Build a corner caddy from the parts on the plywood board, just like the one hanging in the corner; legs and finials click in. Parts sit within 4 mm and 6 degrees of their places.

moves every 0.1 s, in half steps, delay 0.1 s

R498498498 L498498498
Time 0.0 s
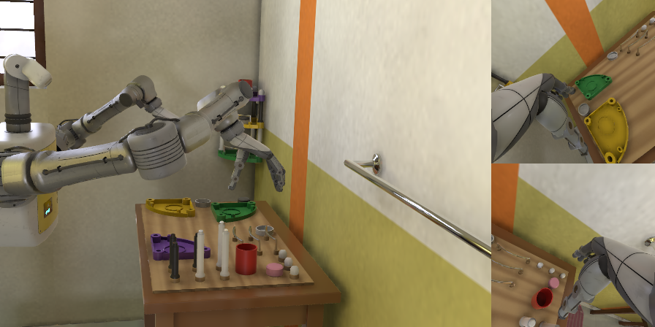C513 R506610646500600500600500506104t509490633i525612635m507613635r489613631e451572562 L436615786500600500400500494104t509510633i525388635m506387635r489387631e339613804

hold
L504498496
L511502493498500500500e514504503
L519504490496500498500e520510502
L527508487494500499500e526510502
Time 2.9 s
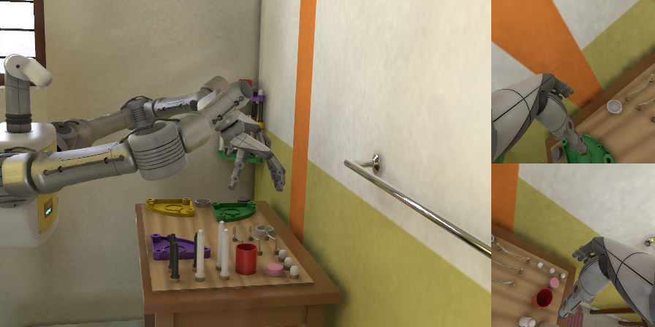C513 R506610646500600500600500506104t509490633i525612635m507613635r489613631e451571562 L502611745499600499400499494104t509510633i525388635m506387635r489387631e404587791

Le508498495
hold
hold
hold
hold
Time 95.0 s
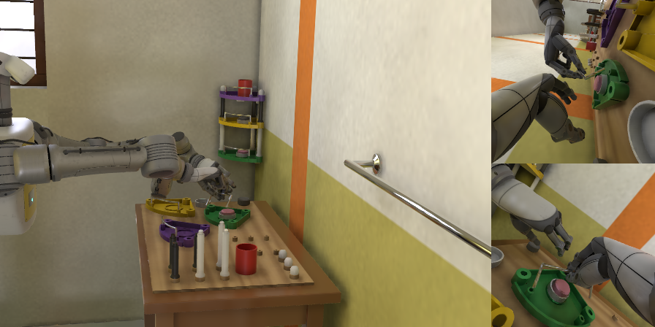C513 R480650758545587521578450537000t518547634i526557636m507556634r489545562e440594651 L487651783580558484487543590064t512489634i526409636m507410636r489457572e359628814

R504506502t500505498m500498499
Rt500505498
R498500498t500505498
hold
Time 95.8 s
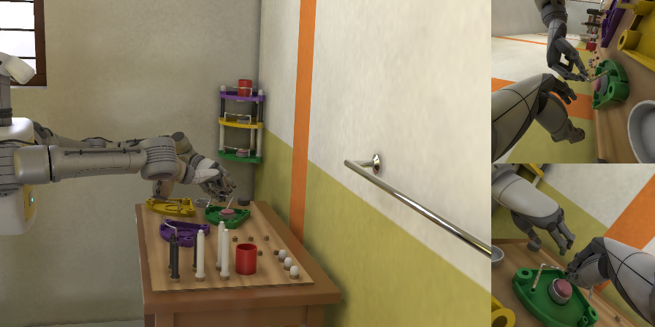C513 R480652758545586522578450537000t518547634i526557636m507555634r489545562e440596652 L487651783580558484487543590064t512489634i526409636m507410636r489457572e359628814

Rt500505498
Rt500505498
Rt500505498
hold
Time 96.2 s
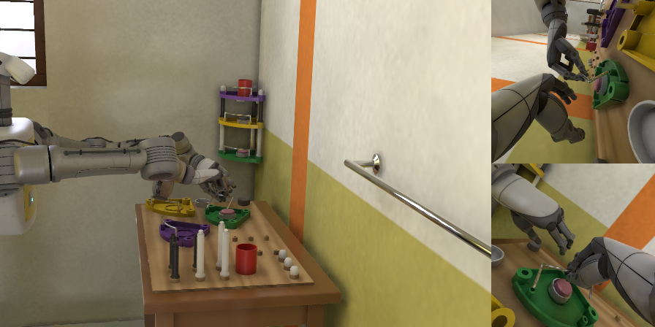C513 R480652758545586522578450537000t518547634i526557636m507555634r489545562e440596652 L487651783580558484487543590064t512489634i526409636m507410636r489457572e359628814

R496498496
R496500496
R498502496
R500504496
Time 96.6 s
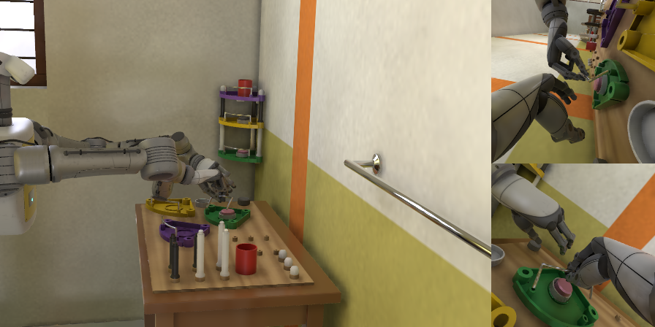C513 R480652758545586522578450537000t518547634i526557636m507555634r489545562e440596652 L487651783580558484487543590064t512489634i526409636m507410636r489457572e359628814

R498504498
R498502498
hold
R497500494e500496504
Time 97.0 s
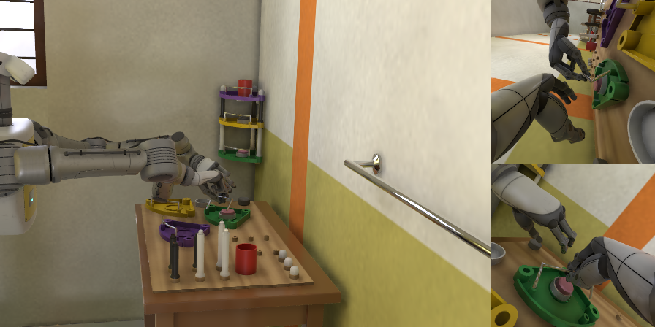C513 R480653758545586522578450537000t518547634i526557636m507555634r489545562e440597652 L487651783580558484487543590064t512489634i526409636m507410636r489457572e359628814

R497500492t500506498
R497500490t500506498
R497502488t500506498
R497504488t500506498r500501499
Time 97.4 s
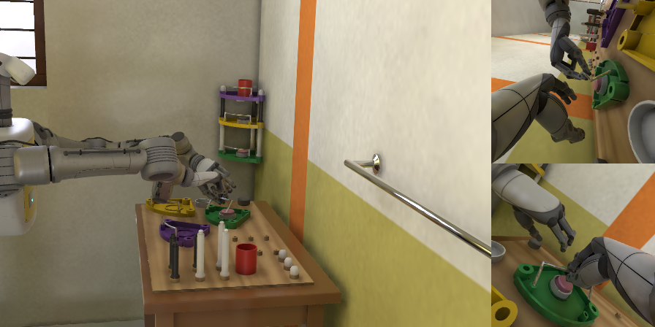C513 R480654757545586522578450537000t518547634i526557636m507555634r489545562e440596651 L487651783580558484487543590064t512489634i526409636m507410636r489457572e359628814

R497504488t500507498
R495502490t500507498
R495502490i498494498
R497502492t500507497m500498499
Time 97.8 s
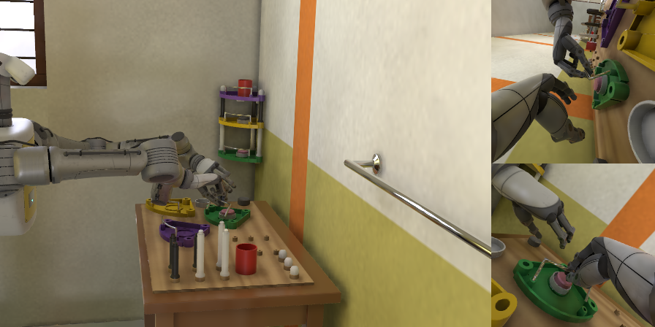C513 R479655755545586522578450537000t518548634i526557636m507555634r489546561e441597649 L487651783580558484487543590064t512489634i526409636m507410636r489457572e359628814

Rt500507497r500500499
R498498496t501507497m499497499
Rt501508497
Rt501508497
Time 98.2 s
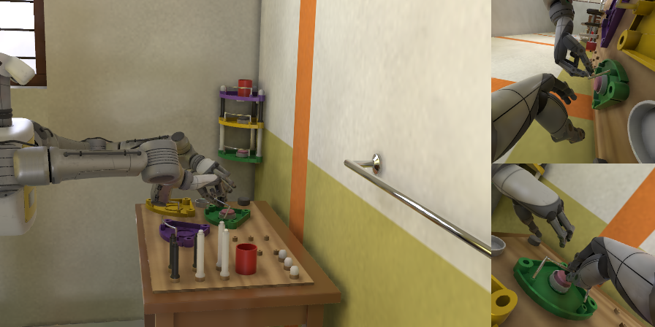C513 R479656755545586522578450537000t518548634i526557636m506555634r489546560e441597649 L487651783580558484487543590064t512489634i526409636m507410636r489457572e359628814

Rt501508497
Rt501509497
Rt501509497i498493498
Rt501509497
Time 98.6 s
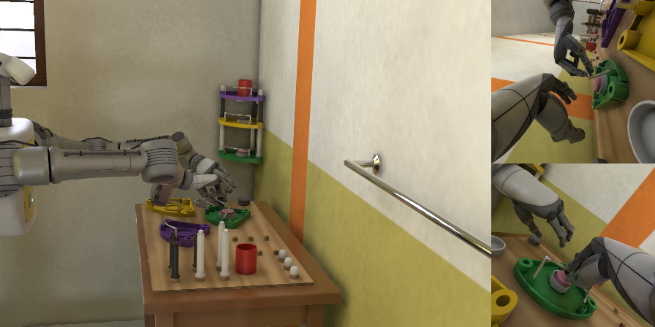C513 R479656755545586522578450537000t518548634i526557636m506554634r489546560e441597649 L487651783580558484487543590064t512489634i526409636m507410636r489457572e359628814

R498498498498500498500t501510496m500497498
R498496498498502498500t501510496
R496496498498506498500t501510496i498493497
R494496497498508500500t501510496
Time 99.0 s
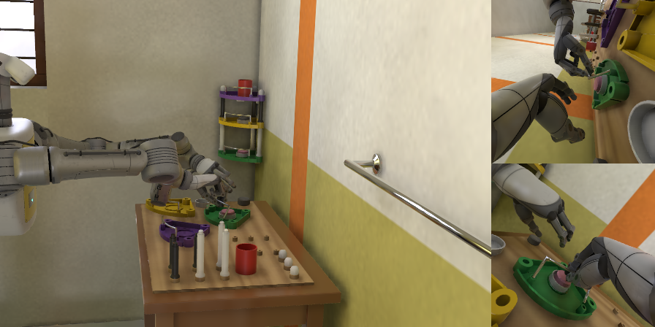C513 R479655754546586520578450536000t518548634i526557636m506554634r489546560e441597649 L487651783580558484487543590064t512489634i526409636m507410636r489457572e359628814

R493498495500508500500t501511496i498492497
R493498495502508500500t501511496
Rt501511496m500497499
R498498498500502500500t501511496
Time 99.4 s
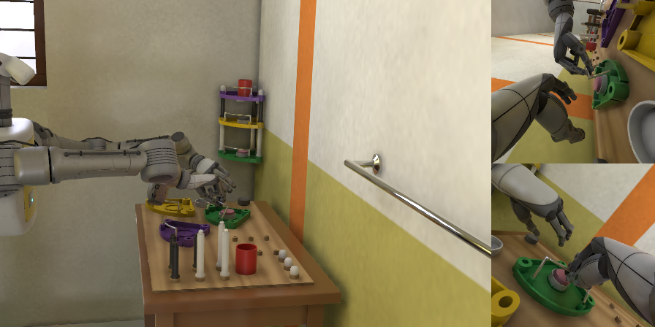C513 R478656754547586518580450532000t518548634i526557636m506554634r489546560e440597651 L487651783580558484487543590064t512489634i526409636m507410636r489457572e359628814

Rt501512496
Rt501512496m500496498
R498496496t501512496
Rt501513495i498491497
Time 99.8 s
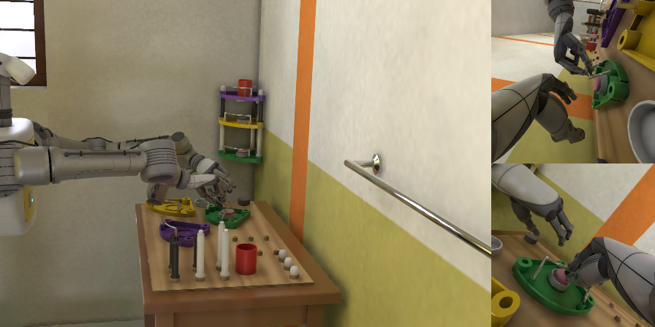C513 R478656754547586517580450532000t518548634i526557636m507554634r489546560e440598652 L487651783580558484487543590064t512489634i526409636m507410636r489457572e359628814

Rt501513495
R498498498500502500500t501513495
R498498498500504500500t501513495
Rt501513495
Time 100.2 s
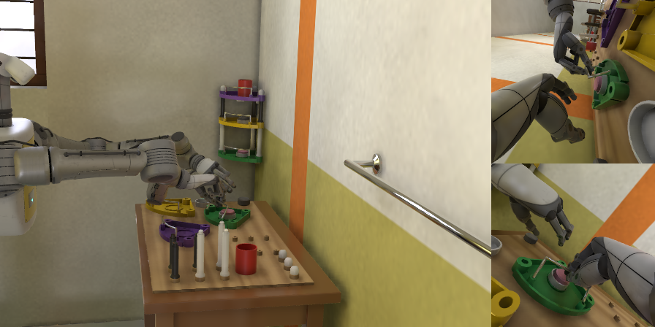C513 R478656754547586517581450531000t518548634i526557636m507554634r489546560e440598652 L487651783580558484487543590064t512489634i526409636m507410636r489457572e359628814

R496500496t501513495
R493500495t501513495
R491500495t501513495
R491500495t501513495
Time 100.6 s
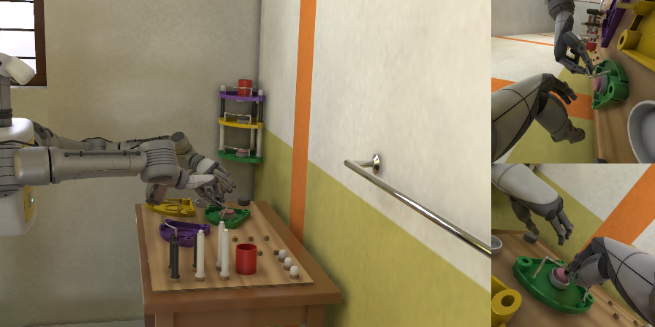C513 R478656753548586516581450530000t518548634i526557636m507554634r489546560e440598652 L487651783580558484487543590064t512489634i526409636m507410636r489457572e359628814

R489500495t501513495
R489500493t501513495
R489500493t501513495e500498504
R489500495t501513495
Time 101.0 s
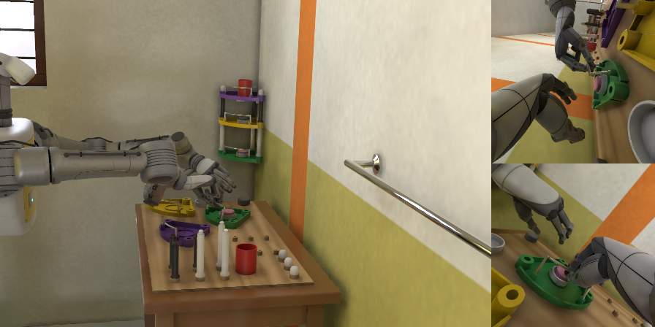C513 R476656753547586516581450530000t518548634i526557636m507554634r489546560e440598651 L487651783580558484487543590064t512489634i526409636m507410636r489457572e359628814

R489500495t501513495
R489500493t501513495
R491500493t501513495
R491502493t501513495
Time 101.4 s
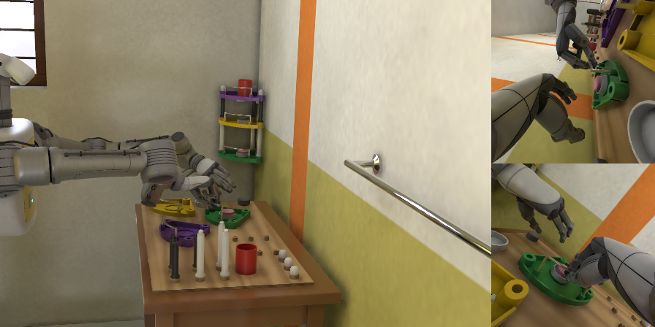C513 R474657752547586516581450530000t518548634i526557636m507554634r489546560e440598651 L487651783580558484487543590064t512489634i526409636m507410636r489457572e359629814

R491502495t501513495
Rt501513495
R496498496t501513495
Rt501513495
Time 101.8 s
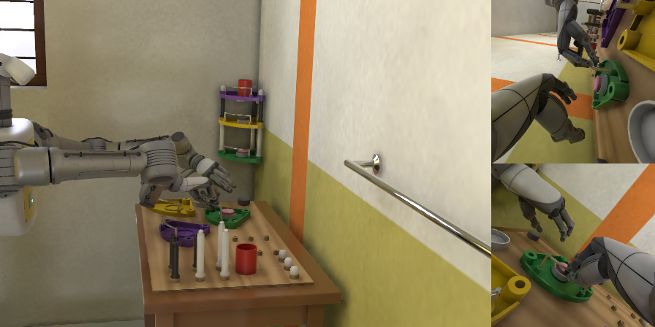C513 R473658751548586516581450530000t518548634i526557636m507554634r489546560e440598651 L487651783580558484487543590064t512489634i526409636m507410636r489457572e359629814

Rt501513495
R500498498t501513495
R500502498t501513495
R498506498t501513495
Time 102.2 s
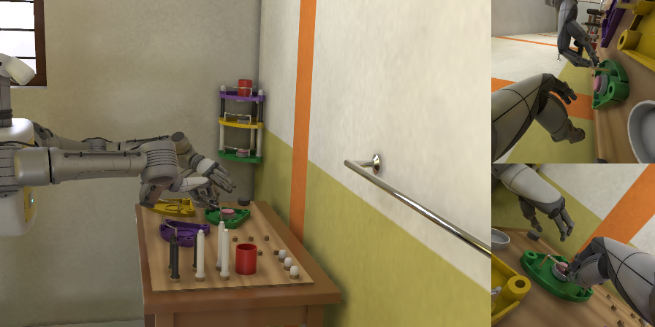C513 R473658751548586516581450530000t518548634i526557636m507554634r489546560e440598651 L487651783580558484487543590064t512489634i526409636m507410636r489457572e359629814

R498508498t501513495
R498508498t501513495
R498506498t501513495
R498504498t501513495
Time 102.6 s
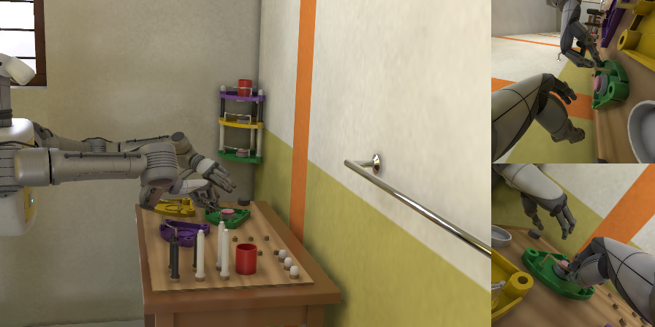C513 R473660751547586516581450530000t518548634i526557636m507554634r489546560e440600651 L487651783580558484487543590064t512489634i526409636m507410636r489457572e359629814

Rt501513495
R498500498t501513495
Rt501513495
Rt501513495
Rt501513495
Rt501513495
Rt501513495
Rt501513495m499495498
Rt501512495
R500498498t501512495
R502500498t501513495i497490496
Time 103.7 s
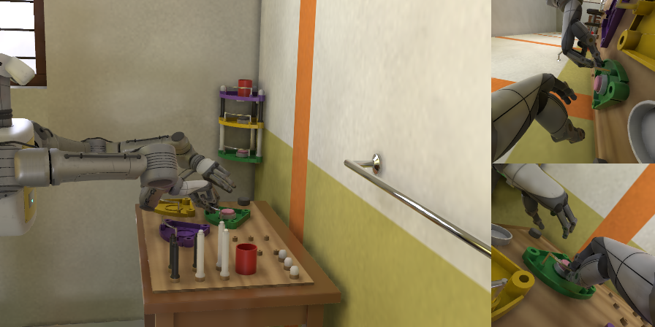C513 R473660751547587516581450530000t518549634i526557636m506553634r489546560e440600651 L487651783580558484487543590064t512489634i526409636m507410636r489457572e359629814

Rt501513495
R500502498t501513495
R500502498t501513495
Rt500507498i499494498m501499500r500500501
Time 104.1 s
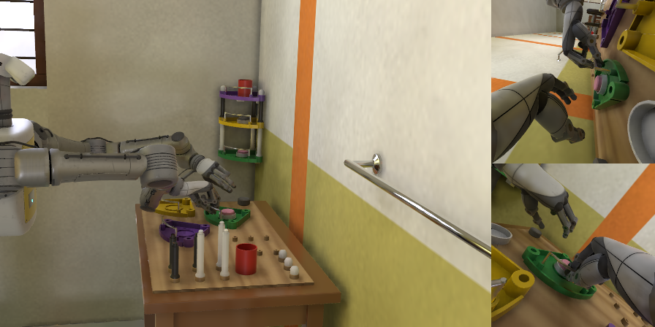C513 R473661751547587516581450530000t518549634i526557636m506553634r489546560e440601651 L487651783580558484487543590064t512489634i526409636m507410636r489457572e359629814

Rt500507498r500499502
R498498498t501513495i498491497m500496498
Rt501514495i497490497m499495497r500501500
Rt501514495r500501499
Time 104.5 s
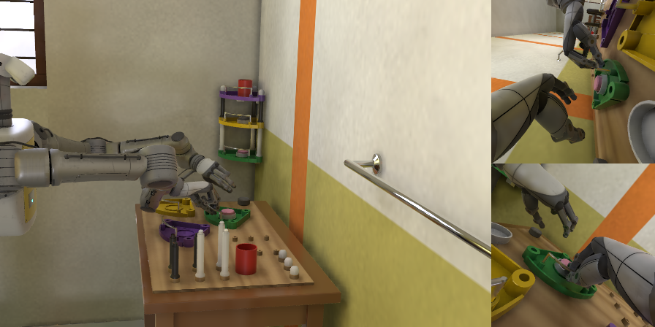C513 R473661751547586516581450530000t518549634i527557636m507553635r489545562e440601651 L487651783580558484487543590064t512489634i526409636m507410636r489457572e359629814

Rt501510496i497492497m500497498
Rt500504499i499497499m500499500r500499500
Rt500500499i501501500m500501501r500499501
Rt500501499i501503500
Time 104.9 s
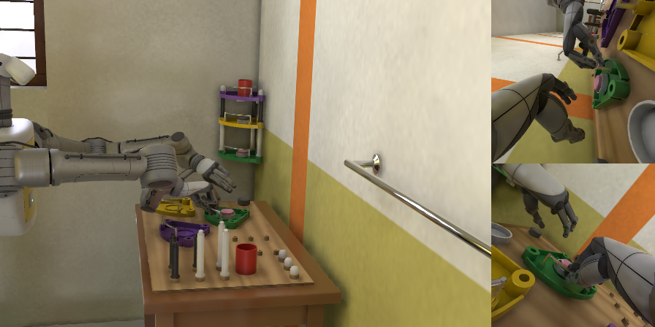C513 R474661751547586516581450530000t518547635i526556636m506553635r489546561e440601651 L487651783580558484487543590064t512489634i526409636m507410636r489457572e359629814

Rt500500499i501506501m500502500
Ri500503500
Rt500498500i500505500m500504500
Rt499494500i500507499m501507500r500499503
Rt498491500i500512498m501510500r500499505
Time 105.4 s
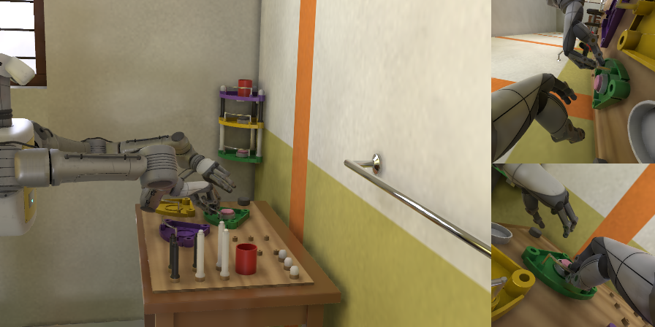C513 R473661751547586516581450530000t518545634i526558637m506557635r489545562e440601651 L487651783580558484487543590064t512489634i526409636m507410636r489457572e359629814

Rt498489500i500512497m500512500r500499506
Rt498488500i500511499m500512501r500499505
Rt498488500i500509501m500511501r500499504
Rt498490500i500508501m500509501
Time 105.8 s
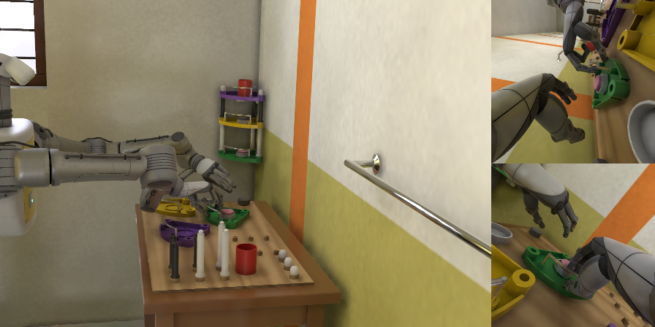C513 R473661751548586516581450530023t516533634i526572635m507571635r489544569e440601651 L487651783580558484487543590064t512489634i526409636m507410636r489457572e359629814

Rt498489500
Rt498488501
Rt498488501
Rt498487501
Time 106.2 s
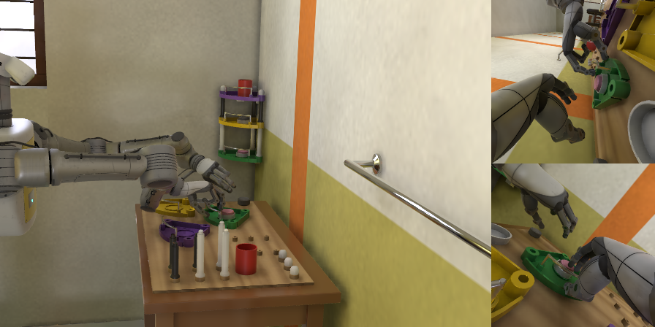C513 R474661752548586516581450530034t515528633i526579635m507578636r489543571e440601651 L487651783580558484487543590064t512489634i526409636m507410636r489457572e359629814

Rt498487501
Rt498487502
Rt498487502
Rt498487502
Rt498486502
R496502496
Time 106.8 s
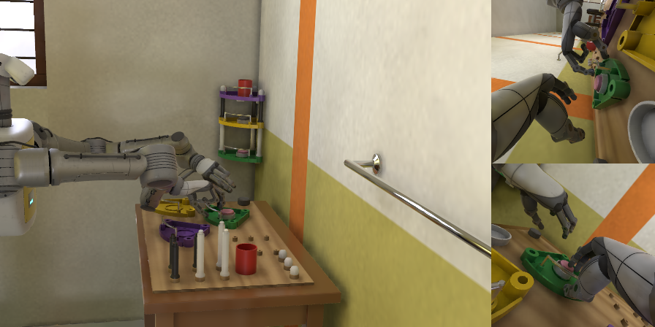C513 R474660752548586517581450530037t514525634i526579635m507578636r489543571e440601651 L487651783580558484487543590064t512489634i526409636m507410636r489457572e359629814

R491492495t498486501e500494502
R487472493t500497500e502480502
R487440487500504502500t501507499e503458494
R496418476498508504500t502509499e506446483
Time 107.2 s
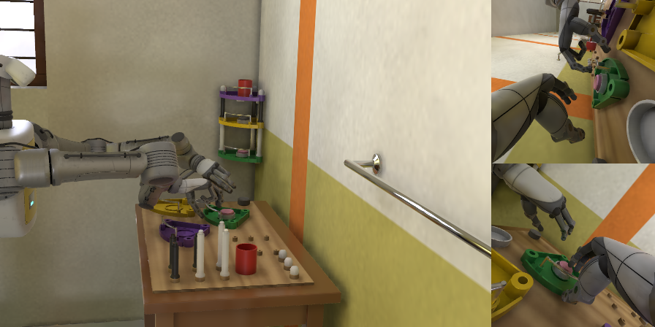C513 R472657751547587516581450530048t513514635i526579635m507578636r489543571e440599651 L487651784580558484487543590064t512489634i526409636m507410636r489457572e359629814

R521416450497512508500e513446463
R549426421497516512500e518446438
R569448399498520516500e521460422
R576470388496524518500t500501500e519476420
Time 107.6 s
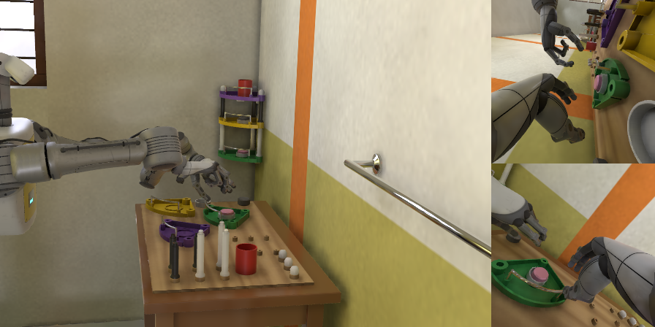C513 R478642739543590511587456523041t514522634i526579635m507578636r489543571e443587642 L487651783580558484487543590064t512489634i526409636m507410636r489457572e359628814

R577486384496526518500e515484422
R577492384496526520500e511488427
R577494384498528520500e508492431
R577494384500530522500e504492437
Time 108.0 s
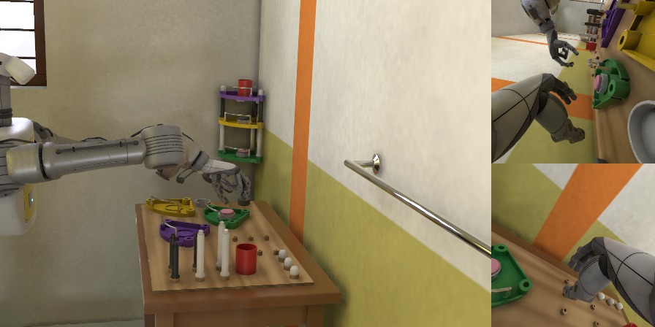C513 R494639715530595502595470507040t514523634i526579635m507578636r489543571e446583625 L487651783580558484487543590064t512489634i526409636m507410636r489457572e359628814

R577494384500530522500e501492444
R579492382500528520500e501498450
R577494382502526520500e499498452
R577500382504526518500
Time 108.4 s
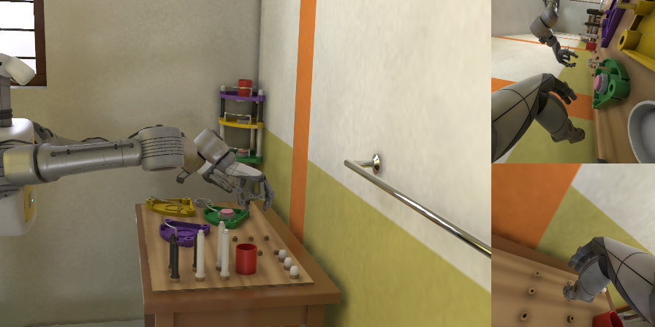C513 R510639691515599498598485487040t514523634i526579635m507578636r489543571e447581612 L487651783580558484487543590064t512489634i526409636m507410636r489457572e359629814

R576518386504524516500
R568538395503520514500
R551560423503516512500e503536490
R529572451503512508500
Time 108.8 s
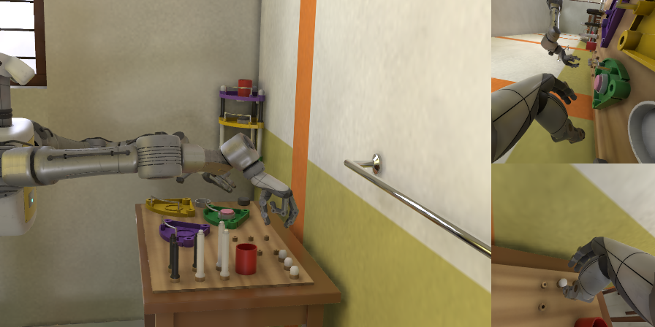C513 R525644669502600500596498471040t514523634i526579635m507578636r489543571e447584603 L487651783580558484487542590064t512489634i526409636m507410636r489457572e359628814

R512564479500506502500
R501544494
R498522498
R496508498
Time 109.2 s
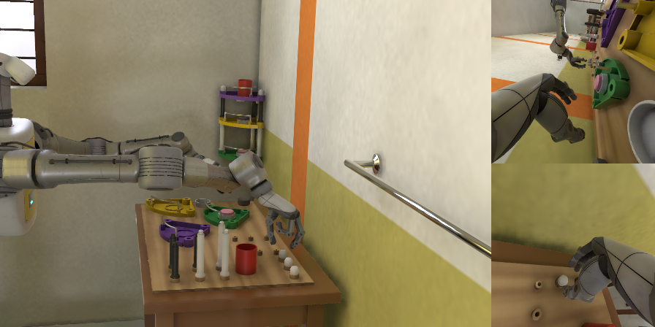C513 R528656665500600500595500468040t514523634i526579635m507578636r489543571e448591602 L487651783580558484487543590064t512489634i526409636m507410636r489457572e359629814

R498500498
hold
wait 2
R498516498t500503500i500496500m500496499
R500534498t501506500i500493500m500492499
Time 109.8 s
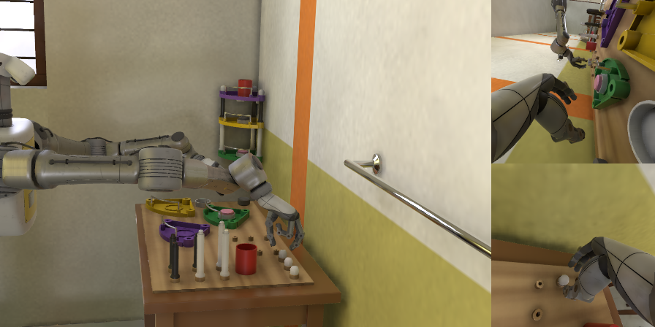C513 R528657665500600500595500468040t514523634i526579635m507578636r489543571e448591602 L487651783580558484487543590064t512489634i526409636m507410636r489457572e359629814

R500538498t501509500i500490500m500490500
R500528500t502510500i499490500m500490500
R498516500t501508500i499495500m500496500
R498508498t500499500i500496500m500497500
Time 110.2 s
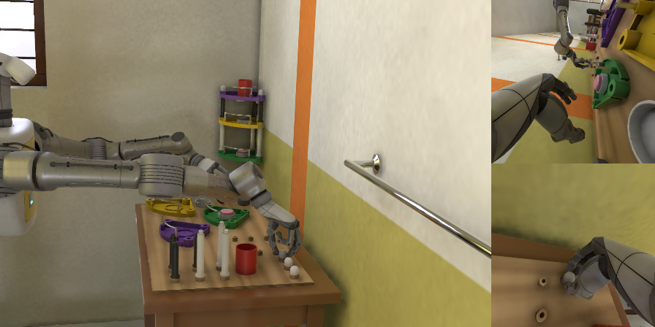C513 R528664665500600500595500468020t515531634i526568636m507568635r489543571e448596603 L487651783580558484487543590064t512489634i526409636m507410636r489457572e359628814

Rt500509497i499494498m500495498r500500499
Rt502522492i498489496m499489495r500500497
Rt503530488i498486494m499487493
Rt503530487i498486494m499487493r500500497
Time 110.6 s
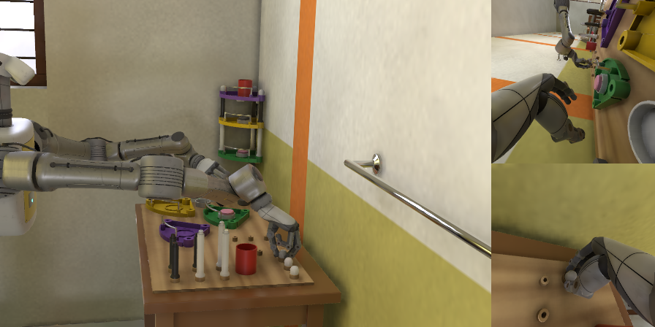C513 R528665665500600500595500468015t516534634i525565635m507565635r489543570e448597603 L487651783580558484487543590064t512489634i526409636m507410636r489457572e359629814

R498496498t503529488m500487494r500500497
R500494498t502528488r500500497
R500490498t502527489r500501497
R500488498t502526489i497486495m500488494r500501497
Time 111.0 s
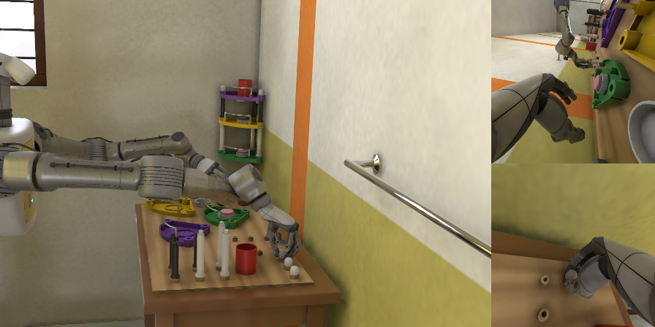C513 R528665665500600500595500468013t516535633i526565635m506565634r489543566e448597603 L487651783580558484487543590064t512489634i526409636m507410636r489457572e359629814

R500484498t502525490i497487495r500501497
R498484498t501520493i498490497m499491496r500501497
R498482498t501520493e501488508
R498482498t501520493i498489496r500501499
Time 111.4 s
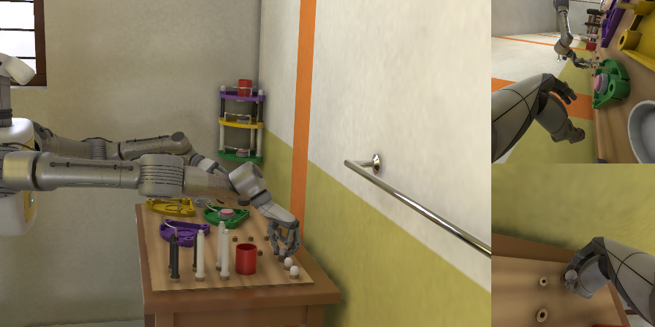C513 R528662665500600500595500468014t516535633i526566635m507565634r489545562e448595603 L487651783580558484487543590064t512489634i526409636m507410636r489457572e359629814

R496474498t501520493r500502499
R490464501t501520493m500490496
R467444509t501524491i497486495m500487495
R439434518t501525490i497485495
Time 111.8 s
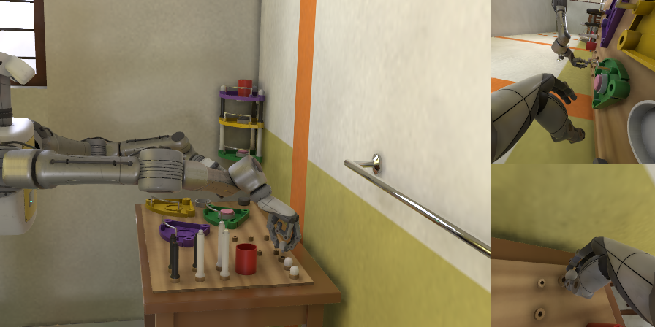C513 R527657666500600500595500468014t516535633i526566635m506565634r489547560e448592602 L487651783580558484487543590064t512489634i526409636m507410636r489457572e359628814

R407444531t501525490e495460488
R383464541t501525491i497486495e493464491
R372486544t501524492m500488495e496476500
R368496547t501522492i497488496m500489495e499486510
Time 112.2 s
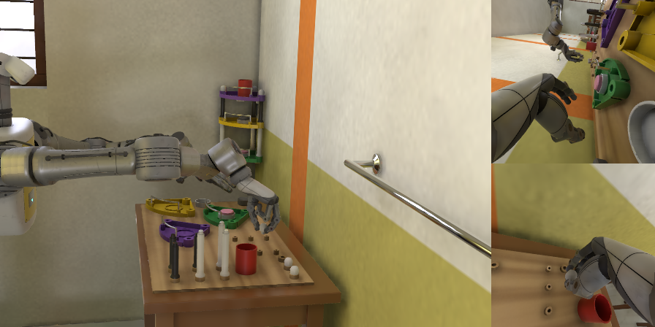C513 R510647672501600500595499468013t516535633i526565635m506564635r489547560e446583598 L487651783580558484487543590064t512489634i526409636m507410636r489457572e359629814

R368500547t500521493m500490495e502492522
R366502547t500519494i498489497m500491496e503494534
R368506547t500517494i498490496
R372512544t500517495i499491497m500492497
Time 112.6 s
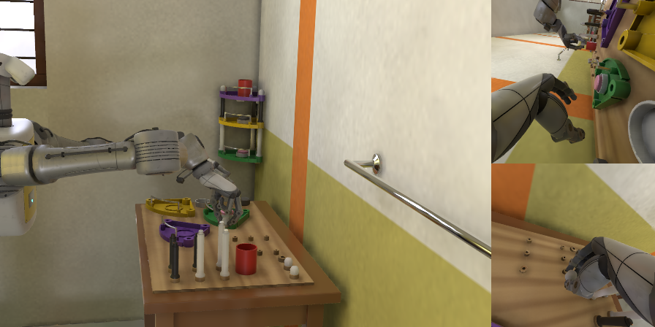C513 R483646681502600500595499468014t516534634i525565635m506564635r489547560e446580601 L487651783580558484487543590064t512489634i526409636m507410636r489457572e359629814

R391530538t500516495m500493497
R418546528t500518494m500492496
R453548514t500518494e505528532
R480538504t500517494e504522516
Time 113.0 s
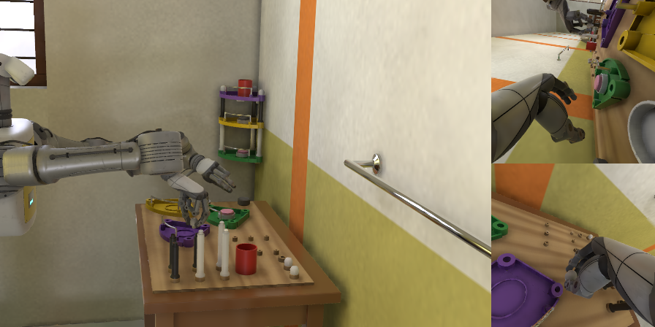C513 R461652689501600500595499468014t516534634i526565635m507564635r489547560e447584610 L487651783580558484487543590064t512489634i526409636m507410636r489457572e359629814

R494522499t500519494i497490497m499491496e502512504
R498508498500500502500t500520493
Rt500520493i498489496
Rt500520494i498489496
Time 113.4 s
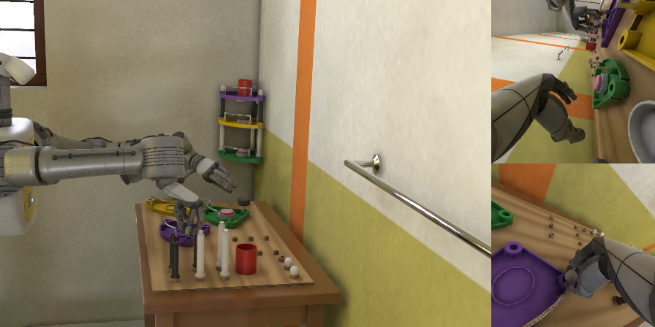C513 R459658690500600500595500468014t516534633i526565636m506564635r489547560e448587612 L487651783580558484487542590064t512489634i526409636m507410636r489457572e359628814

Rt500519494
Rt500519494
Rt500518494
Rt499518494i498490496
Rt499517495m500492497
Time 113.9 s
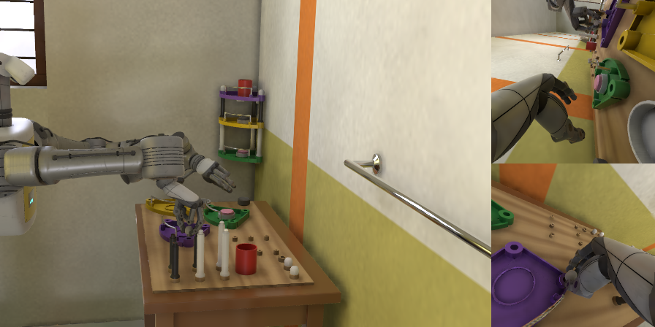C513 R459657690500600500595500468014t516534634i526565635m506564635r489547560e448586612 L487651783580558484487543590064t512489634i526409636m507410636r489457572e359628814

R498500498500500498500t499517495i498491497
R498500500498500496500t499518494i498490497
R496502500t499518494
R498506500t499518494
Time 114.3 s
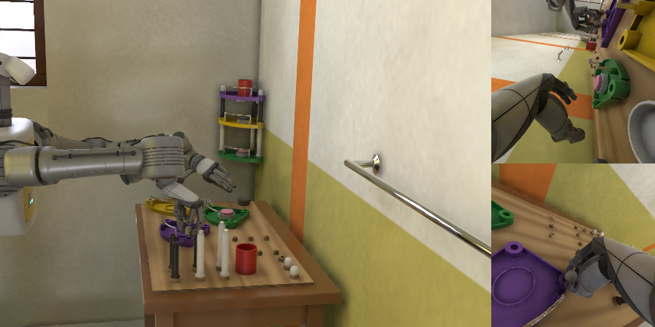C513 R459658690501600499595499468014t516534634i526565635m506564635r489547560e448587613 L487651783580558484487543590064t512489634i526409636m507410636r489457572e359628814

R498508498t499517495
R500508496t499516495i498491497
R498508496t499516495
R498508496t499516495m500493497
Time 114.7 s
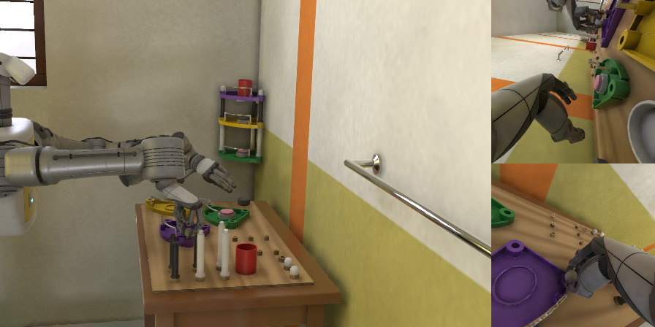C513 R459659690501600499595498468014t516534634i526565635m506564635r489547560e448588614 L487651783580558484487543590064t512489634i526409636m507410636r489457572e359628814

Rt498516495
R500500498t498516495
Rt498516495
Rt498516495
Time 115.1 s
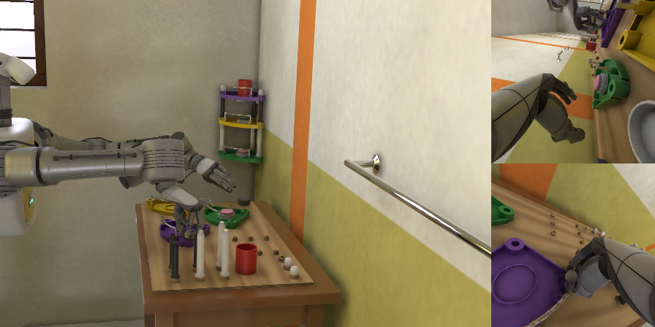C513 R459661690501600499595498468014t516534634i526565635m506564635r489547560e448589614 L487651783580558484487543590064t512489634i526409636m507410636r489457572e359628814

R498500498t498516495
Rt498516495
Rt498516495
Rt498516495
Rt498512497i499493498m500495498
Rt499504499i500498499m500498499
